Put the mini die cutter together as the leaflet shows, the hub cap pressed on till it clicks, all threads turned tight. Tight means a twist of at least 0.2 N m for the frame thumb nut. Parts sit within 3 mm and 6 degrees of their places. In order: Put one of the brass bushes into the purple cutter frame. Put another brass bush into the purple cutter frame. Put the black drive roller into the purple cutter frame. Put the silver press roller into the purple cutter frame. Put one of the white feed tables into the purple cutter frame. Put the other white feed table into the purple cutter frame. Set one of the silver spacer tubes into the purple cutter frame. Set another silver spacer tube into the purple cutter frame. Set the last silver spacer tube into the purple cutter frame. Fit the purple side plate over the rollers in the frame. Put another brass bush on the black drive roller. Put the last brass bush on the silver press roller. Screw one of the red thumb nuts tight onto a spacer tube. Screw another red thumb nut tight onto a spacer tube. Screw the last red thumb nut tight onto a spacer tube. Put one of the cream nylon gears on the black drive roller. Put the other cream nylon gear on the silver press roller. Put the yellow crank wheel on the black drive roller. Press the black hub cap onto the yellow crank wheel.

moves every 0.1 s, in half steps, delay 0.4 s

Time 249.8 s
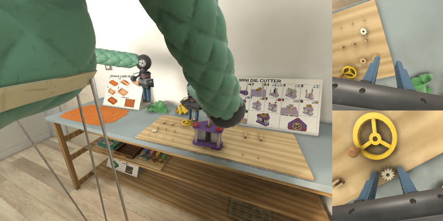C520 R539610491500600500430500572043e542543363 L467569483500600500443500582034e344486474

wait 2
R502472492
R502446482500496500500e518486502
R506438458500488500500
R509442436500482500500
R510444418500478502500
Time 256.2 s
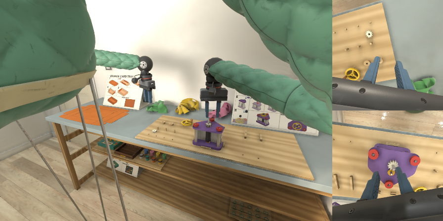C520 R551574420500600500401500511035e584530298 L470573476500600500440500580041e346489474

R600486478 L512568451500492498500e533548480
R602486478 L508554463500494498500
R600484480 L506536473500496500500
R600486480 L503518486
R604488478
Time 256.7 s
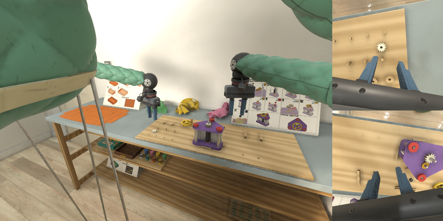C520 R578571415500600500401500511035e592518289 L475594462499600500433500575043e353502469

R596494479
R592494480
R573496482
R549496488
R526496493 L496498499
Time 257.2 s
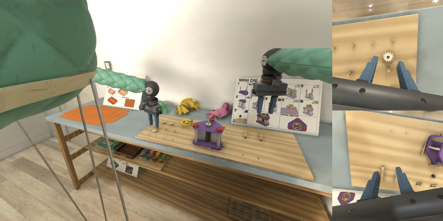C520 R605568409500600500401500511035e598508283 L477601457499600500432500573043e357508466

hold
hold
hold
hold
hold
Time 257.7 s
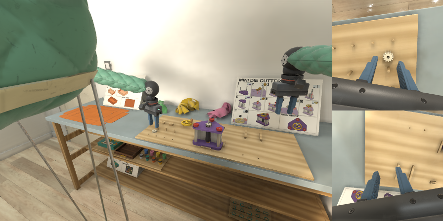C520 R620568406500600500401500511035e600503281 L477601457499600500432500573043e356508466

L496496499
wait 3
L498516500500500498500
L498532502
L496536499
L498526500
L498522498
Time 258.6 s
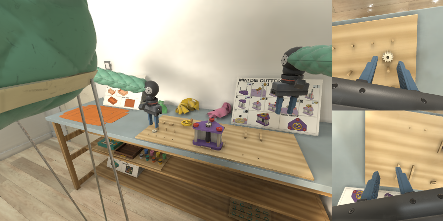C520 R620568406500600500401500511035e600503280 L476601457499600500432500573043e356507466

L498514498
L498506500
L498502500
hold
hold
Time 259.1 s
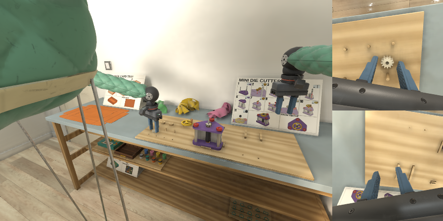C520 R620568406500600500401500511035e600503281 L476609457500600500432500573043e357511464

L498496500500500500460
L498496500500500500460
L498496500500500500460
L498498500500500498473
hold
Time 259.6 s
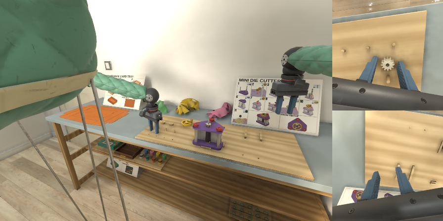C520 R620568406500600500401500511035e600503281 L476611457500600500432500573043e357512463

hold
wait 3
L503472496e516488509
L514448491500498500500
L539440481500496500500
L561448470500496502500
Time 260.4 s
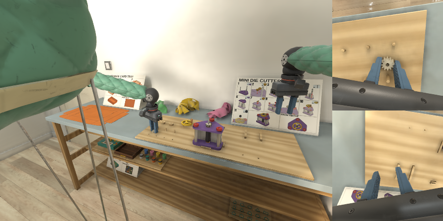C520 R620568406500600500401500511035e600503281 L476611457501600500432501573026e357512463

L579452465500494500500
L587452463500494500500e591502502
L588454461500494500500e594500501
L585454462500494500500e595500495
L588452459500492498500e596500491
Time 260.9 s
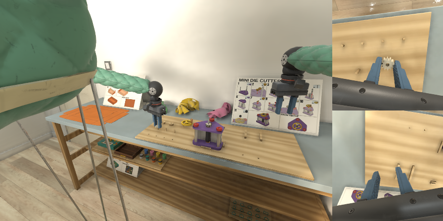C520 R620568406500600500401500511035e600503280 L484600454500600500430500572026e363510466

L588452461500492498500
L590454459500494498500
L588458461500494500500
L590460459502494500500e605494476
L590464459502494500500e603492474
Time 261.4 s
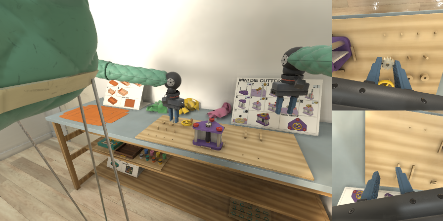C520 R620568406500600500401500511035e600503281 L508589444500600500426500567026e385509465

L590466461500494498500e602492470
L579474465500492498500e590496467
L565478470500494498500
L543488478
L523492486
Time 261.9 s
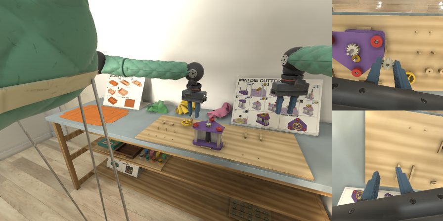C520 R620568406500600500401500511035e600503281 L533578433500600500422500563026e410508460

hold
hold
L496496499500498500500
hold
hold
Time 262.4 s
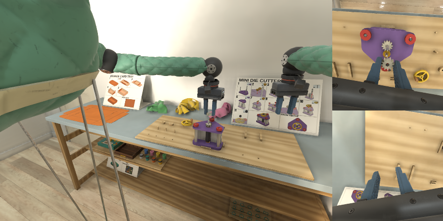C520 R620568406500600500401500511035e600503281 L548575427500600500420500559026e424508455

L499514496
L501532496
L498536498
L498528500
L496522499
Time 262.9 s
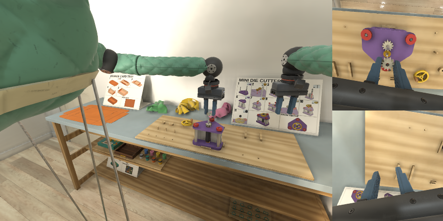C520 R620568406500600500401500511035e600503281 L548574427501600500419500559026e424508455

L496516499
hold
L498500498
hold
hold
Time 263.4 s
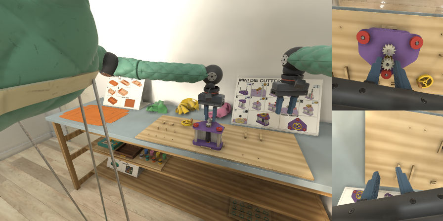C520 R620568406500600500401500511035e600503281 L549583426500600500419500559026e425511452

L496504499
L496510501e514500493
hold
L498500500
hold
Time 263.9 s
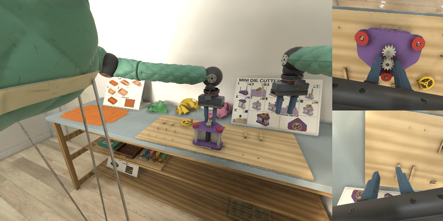C520 R620568406500600500401500511035e600503281 L549584426500600500419500559026e425512451

hold
L496500499500500500510
L496500499500500500509
hold
hold
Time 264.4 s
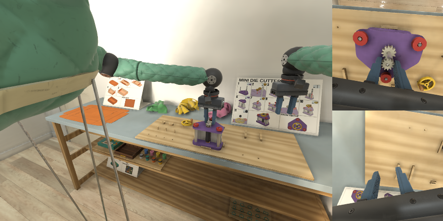C520 R620568406500600500401500511035e600503281 L549586426501600500419500559026e425512451

hold
hold
hold
hold
L496480499
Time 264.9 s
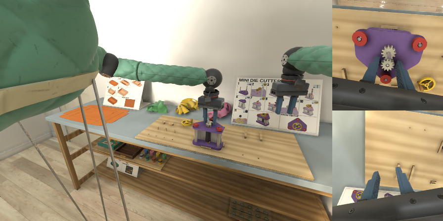C520 R620568406500600500401500511035e600503281 L549586426500600500419500559035e425512451

L495466503500502500500
L491464516500510500500
L483472531500516500500
L476484548500524500500
L472496560500530500540
L468504567500534500540e483478521
L468506569500534500540e483476521
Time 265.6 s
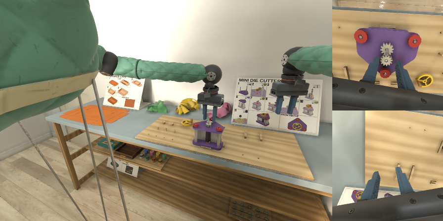C520 R620568406500600500401500511035e600503281 L548581428500600500421500561035e424510453

L465510570500534500529e482480519
L466518569500534500500
L466524569500536500500
L468528567500536500500
L467532571500534500500
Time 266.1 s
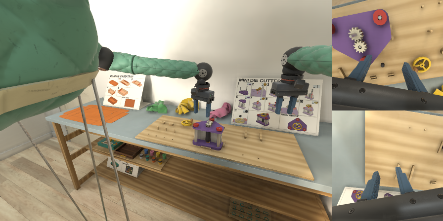C520 R620568406500600500401500511035e600503281 L541581444500600500440500580075e416504461

L468532569500534500500
L468530565500532500500
L470526559500528500500e502496500
L476520546500522498500
L481514533502518498500
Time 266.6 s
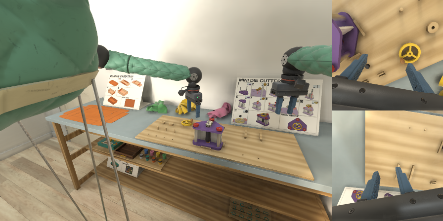C520 R620568406500600500401500511035e600503280 L533588462500600500469500595085e409502464

L489508514502510500500
hold
hold
hold
L498522500
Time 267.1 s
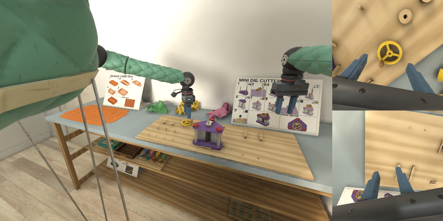C520 R620568406500600500401500511035e600503280 L527596477500600500492500600085e405500466

L498546500
L496552497
L498544500500500498500
L496534499
L496520499
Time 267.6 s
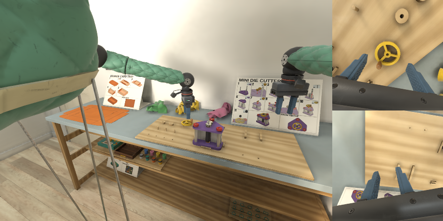C520 R620568406500600500401500511035e600503280 L526598477500600500494500600085e406501465

L498508498e524504491
L498502498
L498498500
hold
L496496499500500500460
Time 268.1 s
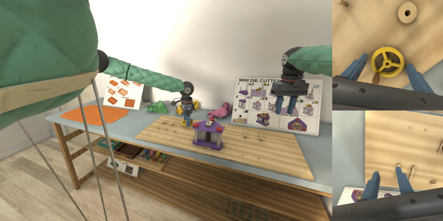C520 R620568406500600500401500511035e600503280 L526609477500600500494500600085e408507462

L498496500500500500460
L498496500500500500460
L498496498500500500460
L496496497500500500490
L496496497500500500490
L496496497500500500490
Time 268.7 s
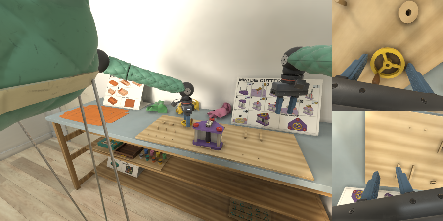C520 R620568406500600500401500511035e600503280 L526610477500600500494500600075e409507462

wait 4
L496490497
L496482497
L496476497
L498474498
L499472496
L500464490
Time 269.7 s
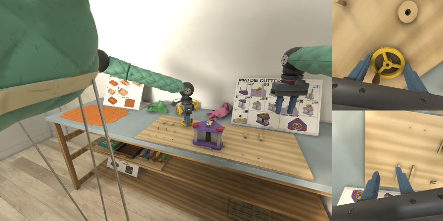C520 R620568406500600500401500511035e600503280 L526609477500600500494500600069e409507462

L506454473
L514450452500502500500
L522446431e529486498
L525444417e533486497
L528444414e536490493
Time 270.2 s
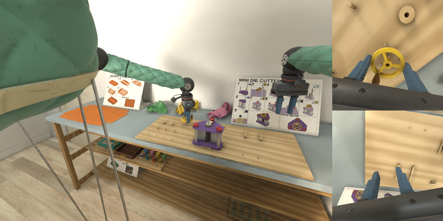C520 R620568406500600500401500511035e600503280 L527602476500600500494500600069e407504464

L526450413498502500500e539496490
L525448415
L526446413500502500500
L526446413
L525450415500502500500
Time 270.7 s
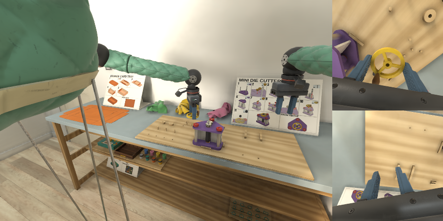C520 R620568406500600500401500511035e600503280 L533588457500600500494500600069e410500465

L528460414
L525474419e554500476
L520484433
L514490454500502500500
L506496473
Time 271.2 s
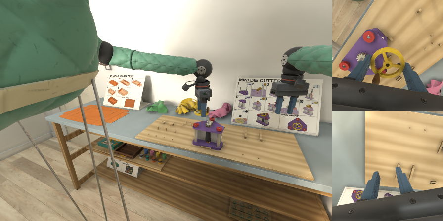C520 R620568406500600500401500511035e600503281 L541576434501600500496500600069e418498463

hold
L496496499
hold
hold
hold
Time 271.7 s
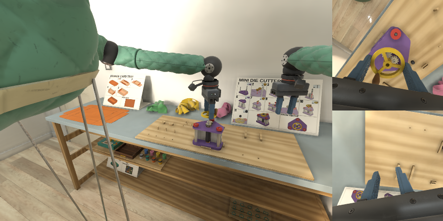C520 R620568406500600500401500511035e600503281 L545573421500600500497500600069e426498459

L498510498500498500500
L499520496
L498522498
L498514500
hold
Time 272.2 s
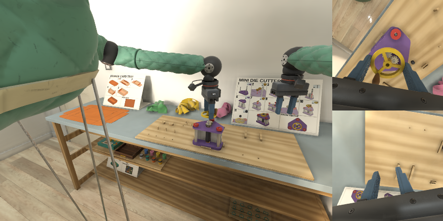C520 R620568406500600500401500511035e600503281 L545573421500600500497500600069e426498459

L496500497
hold
hold
L496508497
L496520497
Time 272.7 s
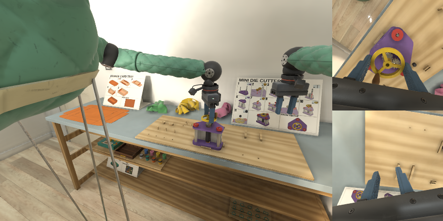C520 R620568406500600500401500511035e600503281 L546578421500600500496500600069e426501458

L496522499
L498514500
L498506500
hold
hold
L498498500500500500513
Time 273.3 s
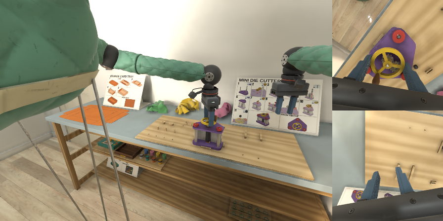C520 R620568406500600500401500511035e600503281 L545582421500600500496500600069e426503457

hold
hold
hold
hold
hold
hold
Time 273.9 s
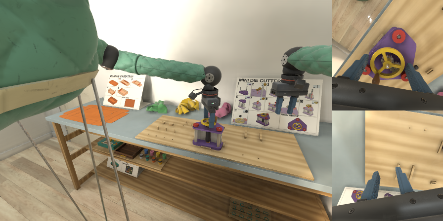C520 R620568406500600500401500511035e600503281 L546583421500600500496500600082e426503457

L499464504
L502436513500502500500e512468513
L510432533500504500500e515460515
L516454550500506500460e517470508
L524480574500510500460e522478500
L529508588500512500460e528488491
L530532592500512500462e535502481
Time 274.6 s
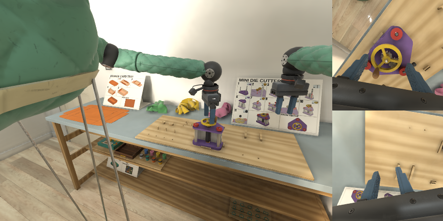C520 R620568406500600500401500511035e600503281 L546576422500600500497500600082e426500459

L530546586500512498500e540508473
L524558572500510498500
L517564557502506498500
L508574530502504500500
L500582510
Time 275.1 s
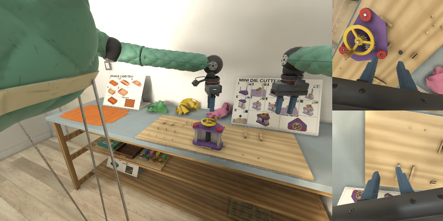C520 R620568406500600500401500511035e600504281 L553574442500600499506501600042e429494460

L496572499
L496552499e527526467
L498524498e523512476
L496508497500500498500e520506484
L496498497
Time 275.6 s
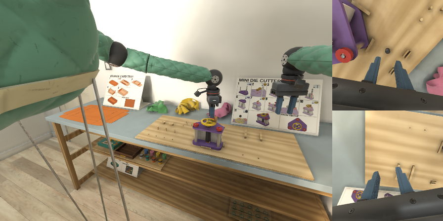C520 R620568406500600500401500511035e600503280 L558593454499600499512501599031e436501452

hold
hold
hold
L498514498
L498532498
